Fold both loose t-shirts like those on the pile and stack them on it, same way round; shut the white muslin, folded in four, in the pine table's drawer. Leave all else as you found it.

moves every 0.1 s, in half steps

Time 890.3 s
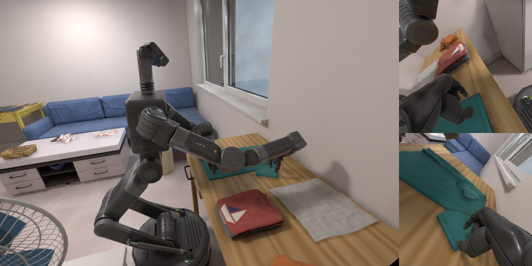C523 R584642448500600500479500598017t515525624i515569626m507544575r490540566l479539560e520596401 L504642449500600500464500593014t515474624i515433626m506456575r490459566l478461559e475620542

R500524502500496500500 L493528493500508500500
R498520502500496500500 L493526493500506500500
R498512502
L496504501
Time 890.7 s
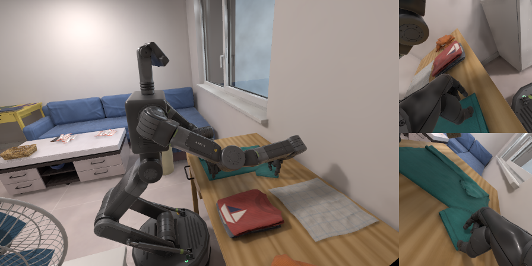C523 R584646448499600500476500597017t515525624i515569626m507544575r490540566l479539560e521596403 L504646448500600500468500595014t515474624i515433626m506456575r490459566l478461559e474621541

hold
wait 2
R498500500 L500502502
R498504500 L498506502
R496508503 L499508504
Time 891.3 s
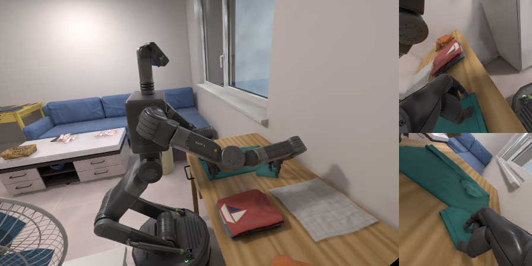C523 R584647448499600500476500597017t515525624i515569626m507544575r490540566l479539560e521596403 L503647448500600500468500595014t515474624i515433626m506456575r490459566l478461559e473621542

R497510505 L497510505
R497508505 L496510503
R498506502 L496508503
R498504502
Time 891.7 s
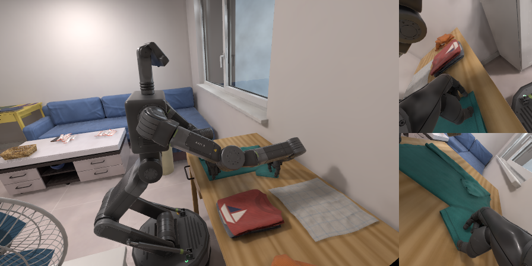C523 R584648448500600500476500597017t515524624i515568626m507544575r490540566l479539560e521597404 L503649449500600500468500595014t515474624i515433626m506456575r490459566l478461559e472622542

L498504502500502500500
Rt500501500i500501500
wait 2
R496504503t500506500i500495500 L497504505t500495500i500505500
R497504507 L495504507
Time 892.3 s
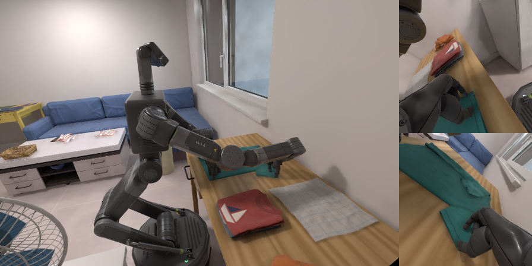C523 R584648449500600500476500597017t515524625i515568625m507544575r490540566l479539560e521597404 L503649449500600500468500595014t515473624i515433626m506456575r490459566l478461559e472622543

R495504509 L495504509i500506500
R495504509t500506500i500494500 L495504509t500496500i501507499
R495504509t500506500i500495500 L495504509t501496500i501507499
R495504509t500501500i501495500 L495504509i501507499
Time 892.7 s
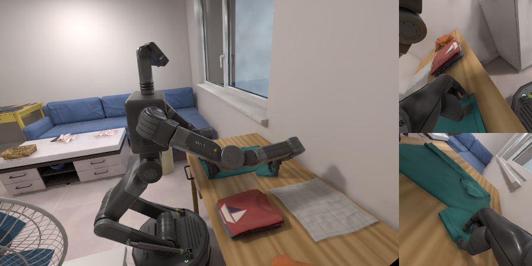C523 R584648450500600500476500597009t515528625i515561626m507544575r490540566l479539560e521597405 L503649450500600500468500595005t515468624i516440625m506457575r490459566l478461559e472622544

R495504509t500500499i501494500 L495504509t501497500i501505500
R495504509i501494500 L495504509t500497500i500504500
R495504509i500494500 L495504509i500504500
R495504509i501494499 L495504509t500497501i501505500
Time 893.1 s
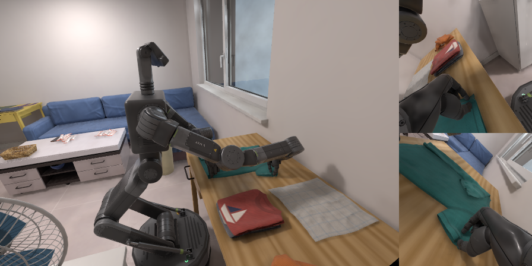C523 R583648451500600500476500597008t515526625i516555626m507544575r490540566l479539560e521597405 L503649451500600500468500595000t515463624i516443626m506457575r490459566l478461559e471622545

Ri501494499 Lt500497501i501506500
Ri501495499 Lt500497500i501507499
Lt500495500i501508498
Rt500507499i500495499m500500499 Lt500494500i500504499
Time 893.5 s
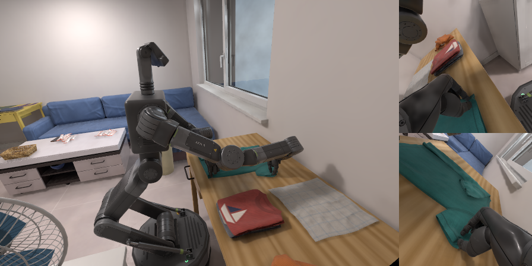C523 R583649452500600500476500597004t515528624i517549625m507544575r490540566l479539560e521597406 L502648452500600500468500595000t515461625i516446626m506457575r490459566l478461559e471622545

Rt502519495i503484493m500500497r500500498l500500498
Rt503530489i505475486r500500497 Lt502487495i503516494m500500498r500500499l500500499
Rt503529488i505476485m500500497l501500497 Lt503476489i505528488m500500497r500500497l501500497
Ri505477486m500500497r500500497l501501497 Lt504467483i507537481m500500497
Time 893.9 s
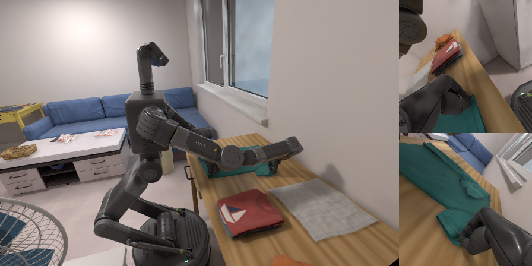C523 R583649452500600500476500597000t514535623i518543623m507544572r490540564l479539557e520597406 L502648452500600500468500595000t515460625i517446626m506456573r490459565l478461558e471621545

Rt504526489m500500497r500500497 Lt504467483m500500497r500500497
Rt505526489m500500497l500500498 Lm500500497r500500497l501500498
Rt505528488i505475484m500500497r500500497l500500498 Lm500500497l500500498
R496494503m500500497l500500498 L497502505m500500497r500500497l500500498
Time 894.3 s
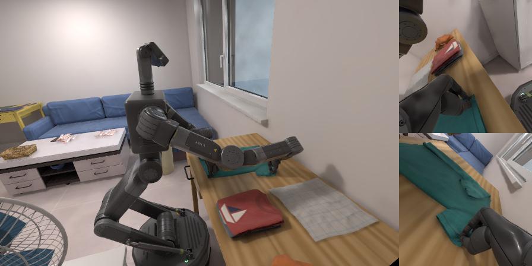C523 R583649452500600500476500597000t513536623i518543623m507544568r491540560l479540555e520597406 L502648452500600500468500595000t515460625i517447626m506456569r490460562l479461555e471621545

R497482507t505529488m500500497r500500497l500501498 L497498505m500500497r500500497l500500498
R496468511500502500500m500500497l500501498 L497494507m500500497l500499498
R494458515500504498500t507528488i505475484m500500497r499501498 L497490507m500500497r500499497l500499498
R493456517m500501498l500501499 L497486507m500500497l500499498
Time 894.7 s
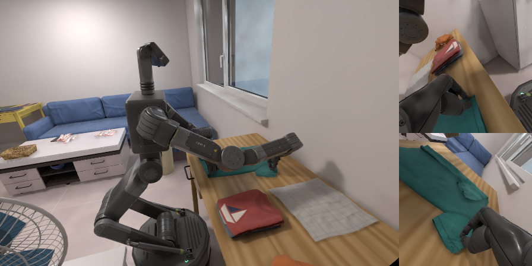C523 R583644454500600500478500597000t511538623i518543623m507544564r490540558l479541552e520597405 L502648453500600500468500595000t515461625i517447626m506456566r491459559l479460553e471621546

R491454522500502500500l500501499 L497482507m500499498
R493462521500502500500m500501499r500501499 L499484506m500499498r499499499l500499499
R496478515500502500500i504478486 Lr499499499
Rr500502499 Ll500499499
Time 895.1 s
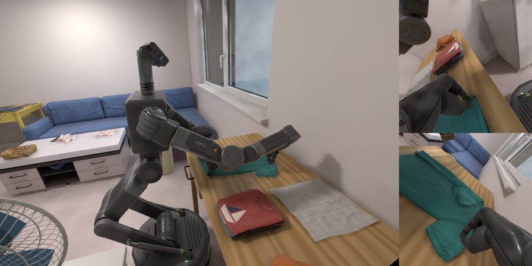C523 R582637457500600500479500598000t511538623i518543623m507545563r490541556l478542551e521597405 L502645453500600500468500595000t515461625i517447626m506455563r490458557l478459551e472620547

R498498500t507523491i504482490m500500498r500501498l500501499 Lr500499499
Rt505514495i502490495m500501497r500501498l500501498
Rt504507498i501497499r500501498
Rt503504498i501502500m500499500
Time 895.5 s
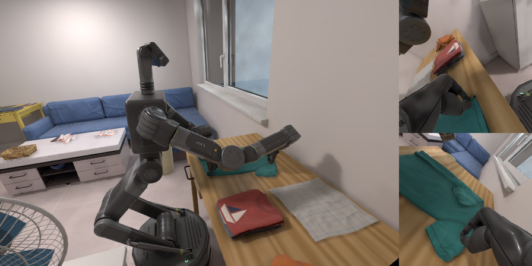C523 R582637457500600500479500598000t512537623i518546624m507546560r490543555l478543550e521597405 L502645453500600500468500595000t515461625i517447626m506455563r490457556l478458551e472620547

Rt502492501i500518504m500494513r500496506l500498501
Rt500472503i500539504m498508547r500494530l503491516
Rt498458501i501552501m497537561r497521561l502500543
Rt501460499i504548497m498564550r496562561l497533557
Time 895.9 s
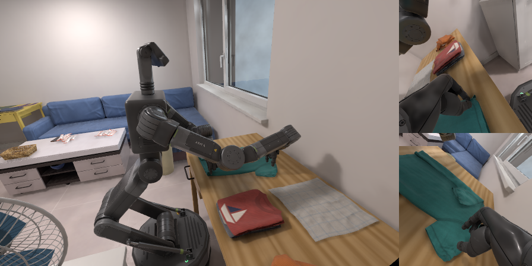C523 R582637457500600500479500598034t513514626i518576629m505549604r490536585l478532566e521597405 L502645453500600500468500595000t515461625i517447626m506455563r490457556l478458551e472620547

Ri504529495m499555522l493569538
R498496502t502487497i502516496r500543509l494558514
Rm500511499r501515498l495532496
Rr501510498l499510495
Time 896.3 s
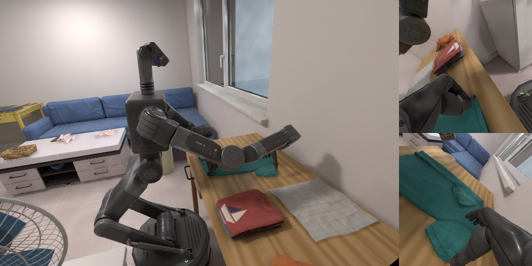C523 R582637457500600500479500598096t514488623i521605625m504604626r487600623l473597606e521597405 L502645453500600500468500595000t515461625i517447626m506455563r490457556l478458551e472620547

Rt501499500i500502500l499507496
Rt501505502i500499501m500499500r500501499l499500500
R498498498t501513502i500493501m500493500r500492500l499493503
R499500494i500487502m500488500r500489500l500489505
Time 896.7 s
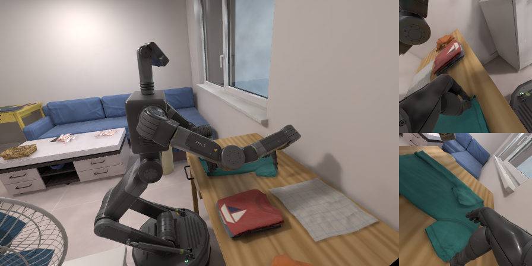C523 R582637457500600500479500598096t515492624i521604625m504604626r488603622l473597606e521597405 L502645453500600500468500595000t515461625i517447626m506455563r490457556l478458551e472620547

R498502490500498500500t500511500i500488500m500489499r500489500l500488503
R498502488t500510500i500494499m500488500r500489500l500488501
R500502488t500511500i500494499m500488500r500489500l499489500
R500502488500498500500t500513500i500490500m500488500r500489500l499497499
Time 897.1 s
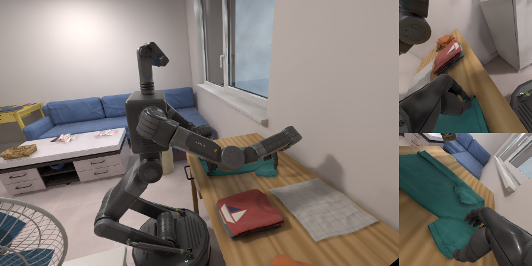C523 R582638455500600500478500598069t515506625i521591626m504589625r488588622l473580610e521597404 L502645453500600500468500595000t515461625i517447626m506455563r490457556l478458551e472620547

R500504488t500511500i500489500m500488500r500489500l500497500
R500504488t500509500i500489500m500489500r500490500
R498506488t500502500i500495500m500495500r500495500
R498508490500498500500t500503500i500495500m500496500r500496500l500499500
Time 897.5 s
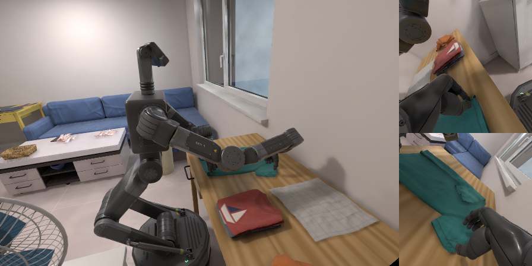C523 R582639452500600500478500597044t515517625i521578626m504575625r488576622l473577610e520597403 L502645453500600500468500595000t515461625i517447626m506455563r490457556l478458551e472620547

R499508492m500499500
R499508496t500499500i500499500r500499500l500501500
R498508498t500502500i500498500m500499500l500500499
R498508498t500501500
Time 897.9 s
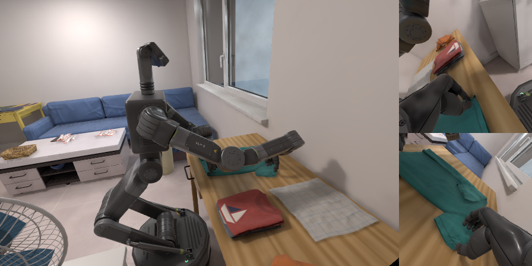C523 R583642451500600500477500597042t515518625i521576626m504574625r488575622l473577609e520597403 L502645453500600500468500595000t515461625i517447626m506455563r490457556l478458551e472620547

R498508500l500499500
R498510500
R498510502
R498508500
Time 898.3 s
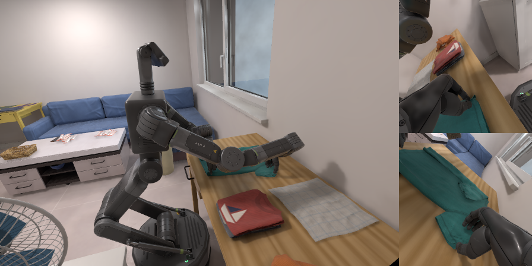C523 R583644451500600500477500597040t515519625i521574626m504574625r488575622l472576609e520597403 L502645453500600500468500595000t515461625i517447626m506455563r490457556l478458551e472620547

R498508500
R498508500
hold
hold
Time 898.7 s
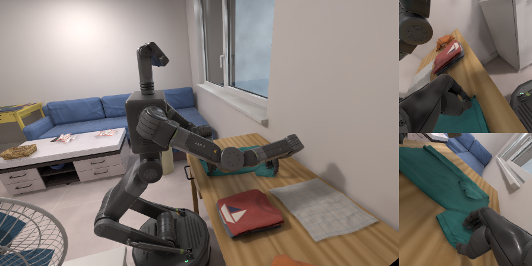C523 R583646451500600500477500597040t515519625i521574626m504574625r488575622l473576609e520598404 L502645453500600500468500595000t515461625i517447626m506455563r490457556l478458551e472620547

hold
R498500500
R498506500
R496510503
R496510503
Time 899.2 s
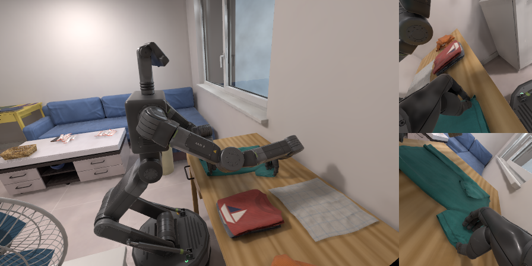C523 R583647451500600500477500597040t515519625i521574626m504574625r488575622l473576609e520598404 L502645453500600500468500595000t515461625i517447626m506455563r490457556l478458551e472620547

R498508502m500501500
R498506500
hold
R498502500
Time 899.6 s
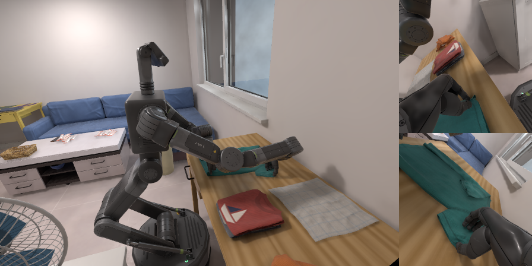C523 R583649451500600500477500597040t515519625i521574626m504574625r488575622l473576609e520598404 L502645453500600500468500595000t515461625i517447626m506455563r490457556l478458551e472620547

Rt499500500
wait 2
R498502502t499506500i500494500m500496501r500494500l500495500
R497504505
R497504507t500506500i500494500m500495500
R497504505t500506500i500493500m500494500r500494500l500495500
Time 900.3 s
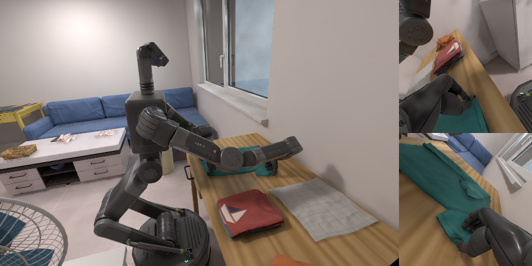C523 R582648452500600500477500597030t515524625i521569626m504569625r488569622l472571609e520598405 L502645453500600500468500595000t515460625i517447626m506455563r490457556l478458551e472620547

R497504505t500506500i500494500m500495500r500494500l500495500
R497504505t500506500i500493500m500495500r500494500l500495500
R497504505t500506500i500493500m500495500r500494500l500495500
R497504505t500506499i500493499m500495500r500494500l500495500
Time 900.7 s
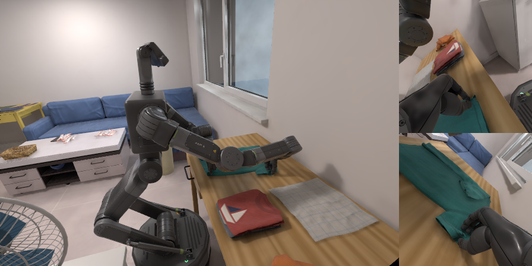C523 R582648454500600500477499597018t515530625i521563626m504563625r488562622l472565609e520598406 L502645453500600500468500595000t515460625i517447626m506455563r490457556l478458551e472620547

R496506503t500506499i500492499m500495500r500494500l500495500
R496506503t500506500i500492499m500495500r500494500l500494500
R496504503m500495500r500494500l500494500
R496504503t500504500i499494500m500495500r500494500l500494500
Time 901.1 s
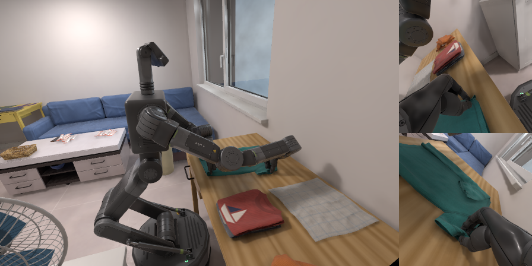C523 R582648455500600500477500597006t514535625i522556626m504557625r488554622l472558609e520599406 L502645454500600500468500595000t515460625i517447626m506455563r490457556l478458551e472620547

R494504503t501506500i499494500m500495500r500494499l501494500
R495506505t501507499i500493499m500495500r500494499l501494500
Ri500493498m500495500l500494500
Rt501504499m500494500r500497500
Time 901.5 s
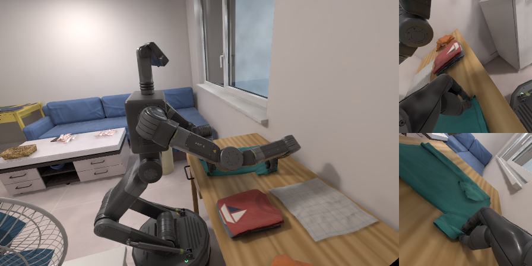C523 R582648455500600500477500597000t515536626i522552626m504552626r488548621l472551610e520599406 L502645453500600500468500595000t515460625i517447626m506455563r490457556l478458551e472620547

Ri500497499m500494499
Rt502516495i499492497m500497498
R498506498t503528489i498486494m500495496
Rt505537483i497481492m501492495
hold
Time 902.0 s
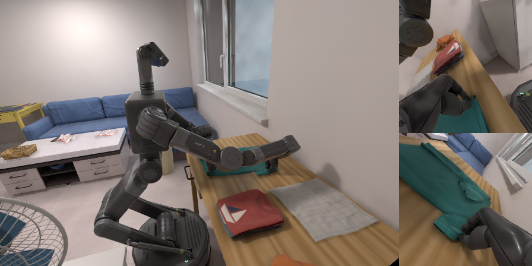C523 R582648455500600500477500597000t514538625i521551626m504551625r488547621l472549609e520599406 L502645453500600500468500595000t515460625i517447626m506455563r490457556l478458551e472620547

Rt505535483
Rt505536483i497481491
hold
R496498503 L498496502
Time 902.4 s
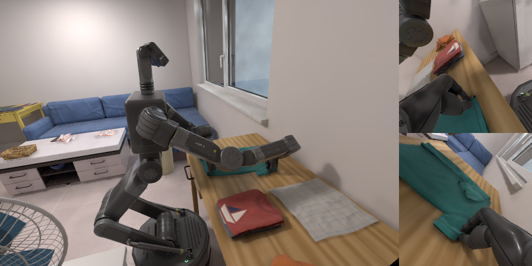C523 R582648455500600500477500597000t514539625i521551626m505552626r488547621l472549609e520599406 L502645453500600500468500595000t515460625i517447626m506455563r490457556l478458551e472620547

R497488505500500500500t505535483m500490495 L498494502
R495474509500502500500 L497492505
R496462513 L495490505
R495458517500502500500 L495490507
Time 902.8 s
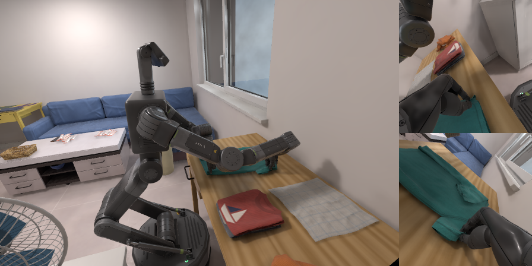C523 R581644457500600500478500597000t513539625i521552626m503552626r488547621l472549609e520599406 L502644454500600500468500595000t515460625i517447626m506455563r490457556l478458551e472620547

R495456519500504500500 L495490507
R494458523500504500500 L495490509
R494458525500504500500 L495490509
R491462530500504500500 L498492511
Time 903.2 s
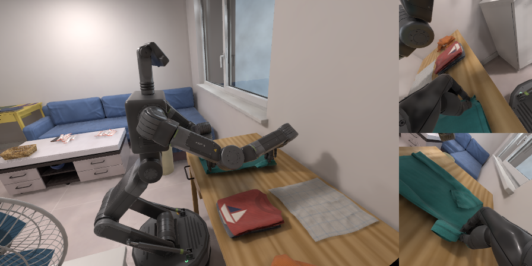C523 R581635462500600500480500598000t513539625i521552626m503552626r488547621l472549609e520597406 L502642456500600500468500595000t515460625i517447626m506455563r490457556l478458551e472620548

R489464534500506500500 L498492511
R490468538 L496492511
R490468540500504500500 L496492511
R488472538500504500500 L496494511
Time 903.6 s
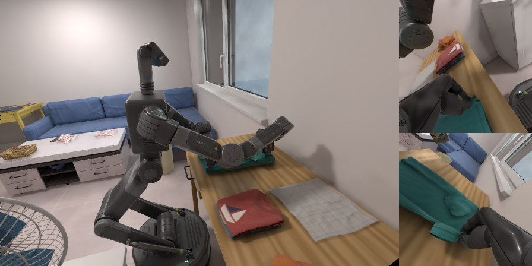C523 R579629469500600500484500599000t513539625i521552626m503552626r488547621l472549609e521597409 L501641458500600500468500595000t515460625i517447626m506455563r490457556l478458551e472619550

R488476540500506500500 L496494511
R490482536 L495496509
R491486532500504500500 L495496507
R492490524 L497498505
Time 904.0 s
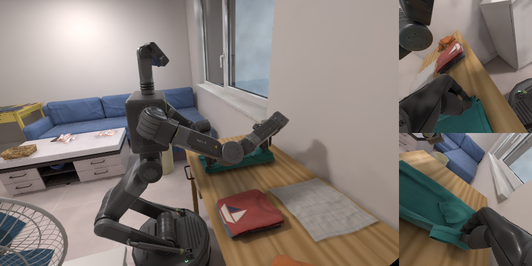C523 R577626476500600500487500599000t513539625i521552626m503552626r488547621l472549609e521596413 L501640460500600500468500595000t515460625i517447626m506455563r490457556l478458551e471619552

R494494513
L498498502
hold
hold
R496498511 L496498503
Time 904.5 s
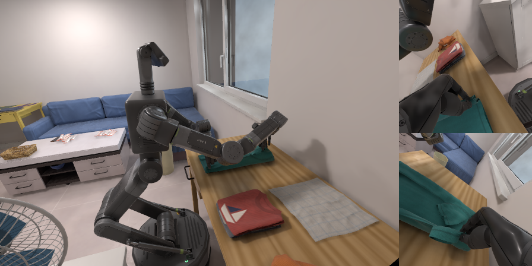C523 R577626477500600500487500599000t513539625i521552626m503552626r488547621l472549609e521596414 L501640460500600500468500595000t515460625i517447626m506455563r490457556l478458551e471618552

R494500523500502498500 L495498509
R489502534 L496500513
R488504538500502500500 L496500515
R489508542500502500500 L494500515
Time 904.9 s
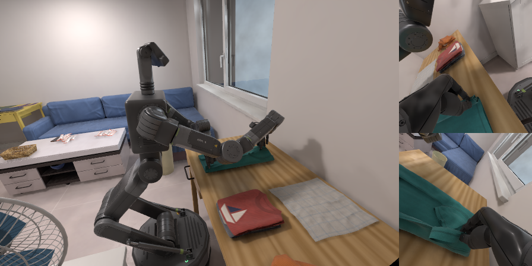C523 R575627483500600500488500599000t513539625i521552626m503552626r488547621l472549609e521597417 L500641462500600500468500595000t515460625i517447626m506455563r490457556l478458551e470618554

R489510544500504500500 L494498515
R487514545 L494498515
R489516542500504500500 L495500517
R488520540 L495502517
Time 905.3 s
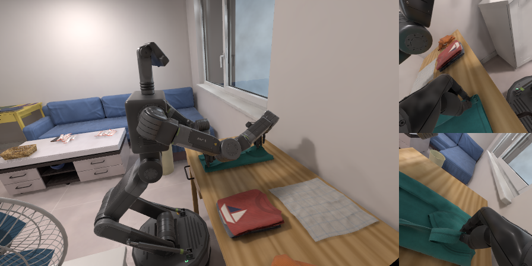C523 R573630492500600500490500600000t513539625i521551626m503552626r488547621l472549609e520597423 L499641465500600500468500595000t515460625i517447626m506455563r490457556l478458551e468618557

R488522540502504498500 L494504515
R490526536 L494506513
R489530534500502500500 L494508513
R492530528500502500500 L496508511
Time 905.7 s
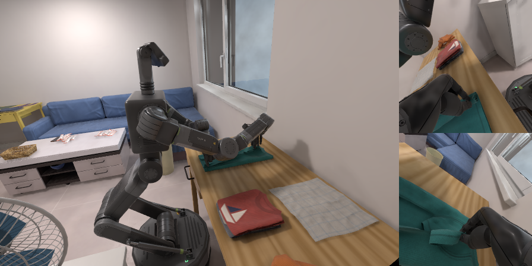C523 R571635500500600500492500600000t513539625i521551626m503552626r488547621l472549609e518598428 L498642468500600500468500595000t515460625i517447626m506455563r490457556l478458551e465618560

R492530524 L496510511
R493528519502502500500 L497508509
R495524517500502500500 L497506507
R495514509500502500500 L498504502
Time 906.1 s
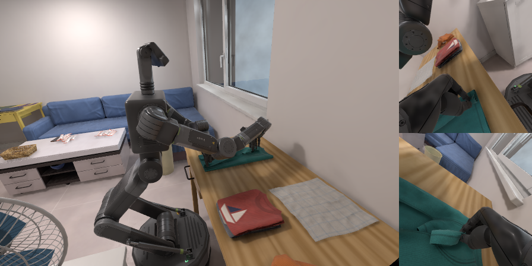C523 R570642505500600500493500600000t513539625i521551626m503552626r488547621l472549609e517600431 L498644471500600500468500595000t515460625i517447626m506455563r490457556l478458551e463618562

R498502502
hold
L498498498
hold
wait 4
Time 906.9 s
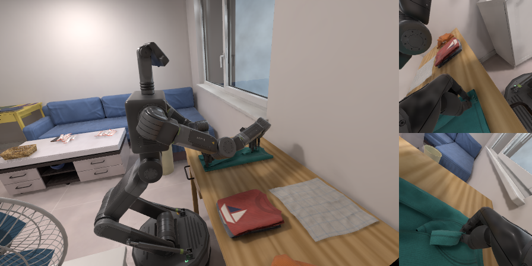C523 R570642505500600500494500600000t513539625i521551626m503552626r488547621l472549609e516600432 L498644471500600500468500595000t515460625i517447626m506455563r490457556l478458551e463618562

R498498500504500499500t505531486i499483493m501492496r500502500l500501500 L498498502t504471486i506531484m500500501r500500501l500500501
R496498503506500499500t503513494i500500499m501502498r499510501l499506500 L497500507t502487493i502513494m500501505r500500503l500500503
R495498507508500501500t502493499i501511500m501511500r500515501l499517501 L495500509t500506499i499492500m500499507r500502508l501502507
R493496509508500501500t503485499i503516500m501516500r500517500l500520500 L495500509t500513500i498485500m500501510r500501506l500502504
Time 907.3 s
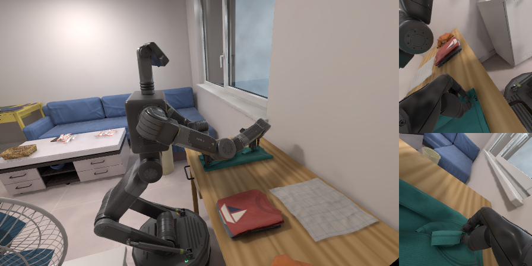C523 R570642506500600504494496600004t514538624i520556627m504558625r487558622l471560610e516601431 L498645472500600500468500595000t515462624i516444626m506455568r490459561l478460555e462617564

R492496511508500501500t502482500i502517498m500516500l501514500 L496500511t500515500i499484499r500501503l500501503
R490498512508500499500t501488501i501511499m500509500r500508499l501507499 L496500511t500511500i499489499m500501504r500500502l500500502
R490498514506500501500t500497501i500504500m500503500r500505500l501503499 L496498511t500504500i500497500r500500502
R490498514506500501500t500501500m500499500 L496498511t500499500
